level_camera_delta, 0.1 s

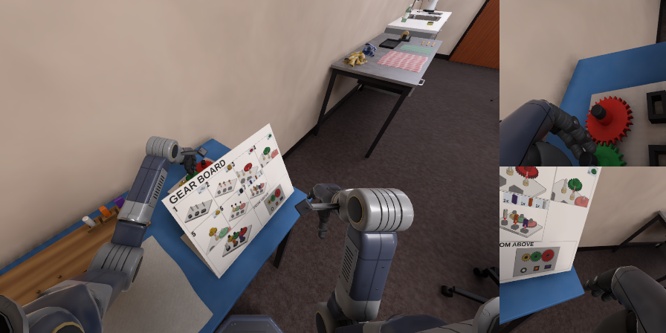R 183 467 272, 0 100 0, 0 0 100, 96, tips 15 -12 123, 21 106 124, 4 106 125, -13 107 122, -28 104 102. L -233 559 524, 0 100 0, 3 0 -100, 11, tips 15 -33 124, 24 -58 125, 6 -60 125, -10 -42 56, -22 -42 51. Base. Head 0 46. Camera 1477, 0 72 70, 100 0 0

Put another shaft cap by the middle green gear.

R500500500 L500503499500500500489t501488497i499506498m500507497r500500500l501500500 B500500500
